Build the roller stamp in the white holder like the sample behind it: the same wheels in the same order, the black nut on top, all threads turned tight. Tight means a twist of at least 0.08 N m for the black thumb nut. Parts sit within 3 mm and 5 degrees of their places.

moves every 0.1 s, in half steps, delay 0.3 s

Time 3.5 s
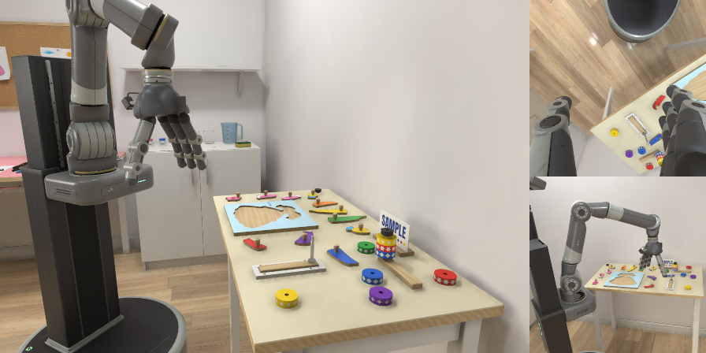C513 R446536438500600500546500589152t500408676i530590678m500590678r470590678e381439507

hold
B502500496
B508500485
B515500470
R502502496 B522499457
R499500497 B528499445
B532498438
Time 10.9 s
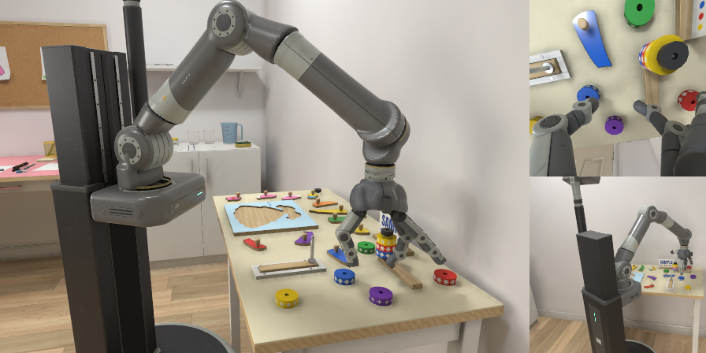C513 R559583425500600500600500499055t500456676i530624657m500534677r470624657e484462462

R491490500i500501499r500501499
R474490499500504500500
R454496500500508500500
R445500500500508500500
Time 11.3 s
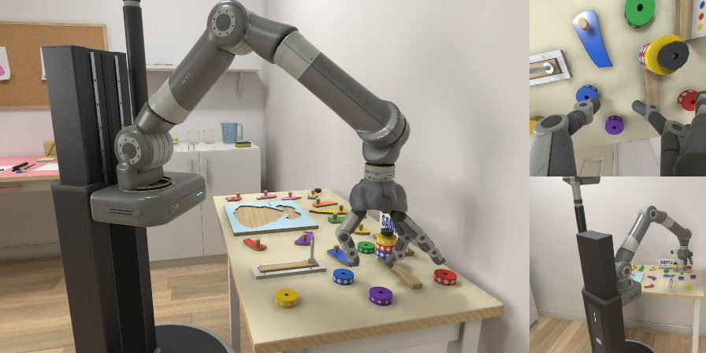C513 R558583425500600500600500499054t500459676i530623657m500536678r470623657e483461462

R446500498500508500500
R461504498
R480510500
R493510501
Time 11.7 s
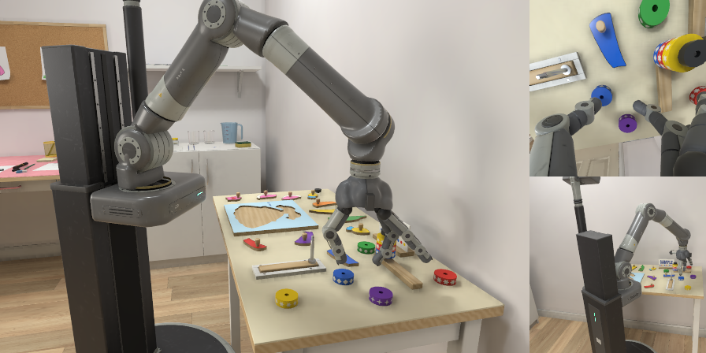C513 R548582424501600500600499494053t500460676i530625657m500537678r470625657e476455463

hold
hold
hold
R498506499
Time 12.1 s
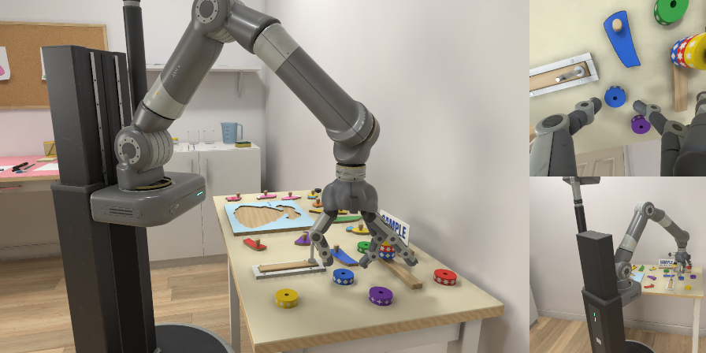C513 R544584424500600500600500493053t500460676i530625657m500537678r470625657e475455463

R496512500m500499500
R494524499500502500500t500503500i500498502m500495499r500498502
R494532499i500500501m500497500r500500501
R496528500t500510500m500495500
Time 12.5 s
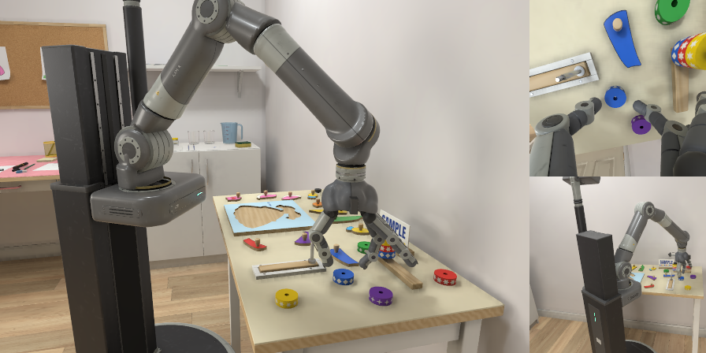C513 R544584424500600500600500493053t500460676i530625657m500537678r470625657e475455463

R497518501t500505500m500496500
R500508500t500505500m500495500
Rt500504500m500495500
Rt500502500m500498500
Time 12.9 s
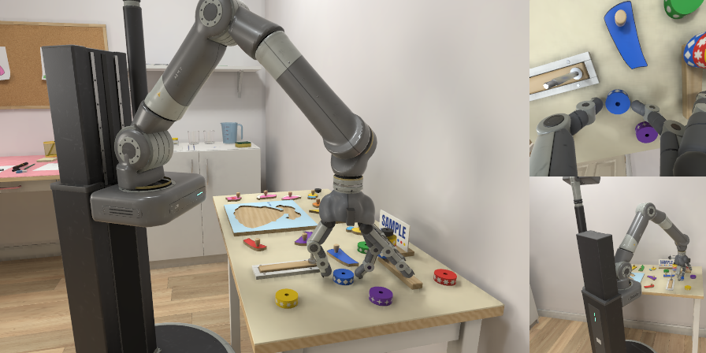C513 R543590424500600500600500492047t500463676i530625657m500533678r470625657e478457462

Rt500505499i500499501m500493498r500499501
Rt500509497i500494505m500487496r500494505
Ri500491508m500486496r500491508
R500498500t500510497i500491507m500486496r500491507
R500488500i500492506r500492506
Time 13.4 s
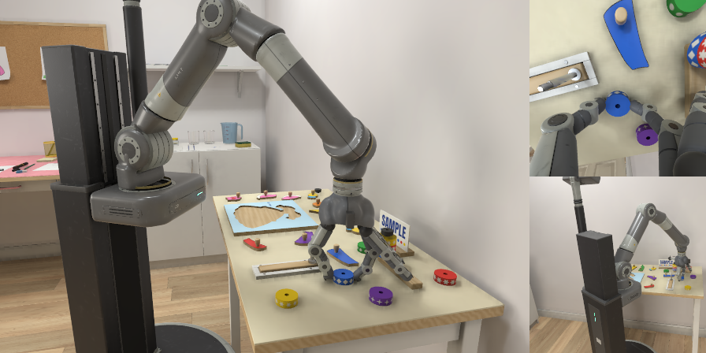C513 R543591424500600500600500492039t500468676i530623659m500530678r470623659e478457462

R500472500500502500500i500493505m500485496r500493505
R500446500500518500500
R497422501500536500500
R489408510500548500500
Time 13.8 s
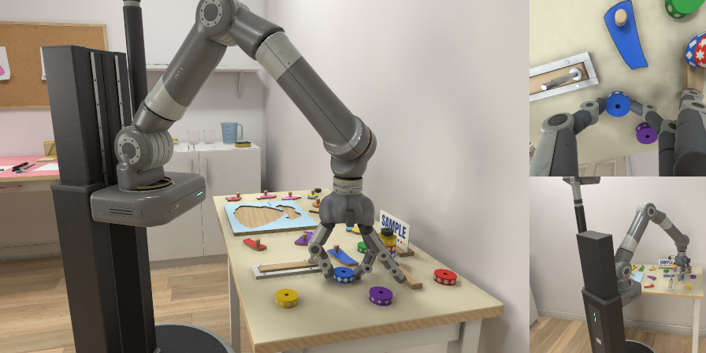C513 R543589424500600500600500492037t500469675i530610669m500530678r470610669e478457462

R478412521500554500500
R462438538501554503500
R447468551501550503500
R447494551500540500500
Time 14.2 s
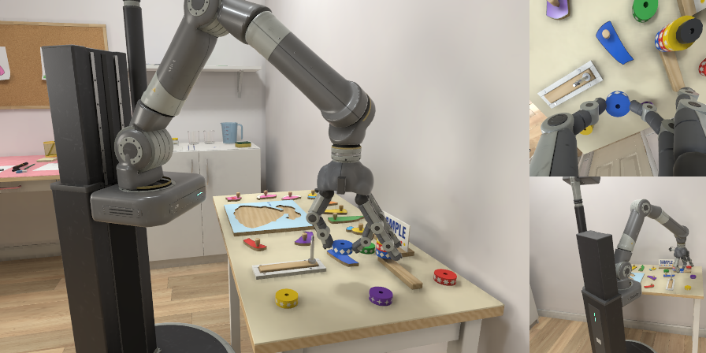C513 R540569426501600500591499458037t500469675i530606671m500529678r470606671e467448469

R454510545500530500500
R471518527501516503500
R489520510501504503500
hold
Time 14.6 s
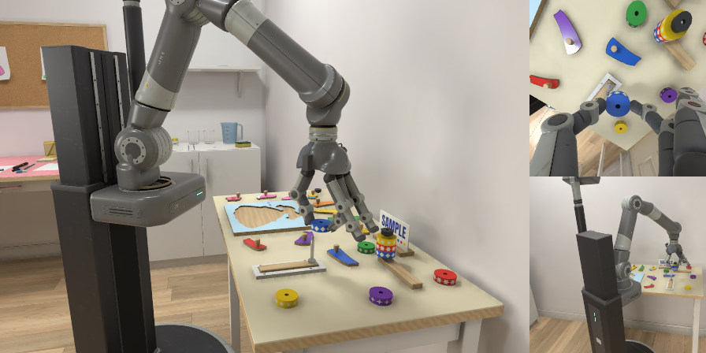C513 R530566436501600500574499433037t500469675i530606671m500529678r470606671e458443474

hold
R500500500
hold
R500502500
